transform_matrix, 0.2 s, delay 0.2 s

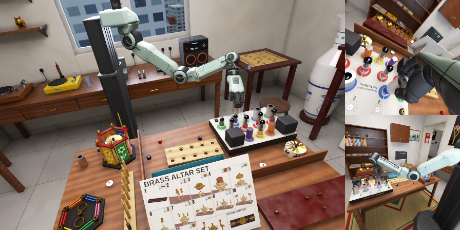R 682 -367 210, -1 0 -100, -13 -99 0, 34, tips 19 29 148, 30 82 150, 8 82 150, -13 51 67. Base. Camera 312 -1303 818, -2 83 -56, 99 -5 -10
matrix: 0.992 -0.128 -0.006 0.682 -0.128 -0.992 0.005 -0.367 -0.006 -0.004 -1.000 0.210; gripper: 0.034; thumb: 0.019 0.029 0.148; index: 0.030 0.082 0.150; middle: 0.008 0.082 0.150; ring: -0.013 0.051 0.067
base: 0.000 0.000 0.000

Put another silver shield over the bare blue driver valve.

matrix: 0.992 -0.127 -0.004 0.684 -0.127 -0.992 0.002 -0.367 -0.004 -0.002 -1.000 0.207; gripper: 0.019; thumb: 0.023 0.061 0.138; index: 0.029 0.065 0.145; middle: 0.007 0.065 0.144; ring: -0.013 0.051 0.068
